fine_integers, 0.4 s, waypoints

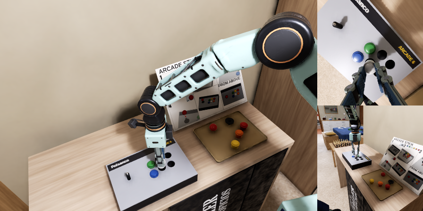R 373 435 114, -1 0 -100, 97 -24 0, 24. Base. Camera -114 461 817, 74 -6 -67, -17 -98 -10
37261,43512,11388,-24754,-19324,98,2370,0,0,0

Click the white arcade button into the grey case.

37247,43457,10963,-24765,-19300,70,1437,-1,4,0
